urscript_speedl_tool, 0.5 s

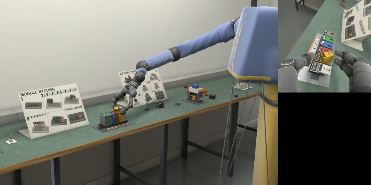R -131 740 2411, -53 74 -42, -78 -22 59, 60, tips 0 -42 177, 15 41 178, -15 41 178. Base. Camera 853, 0 25 97, 100 -1 0

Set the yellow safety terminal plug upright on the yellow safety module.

speedl(in_tool([0.027, 0.020, -0.035, 0.00, 0.00, 0.00]), a=5)
rq_move(155)
set_thumb([0.000, 0.000, 0.000])
set_index([0.000, 0.000, 0.000])
set_middle([0.000, 0.000, 0.000])
set_base([0.000, 0.000, 0.000])
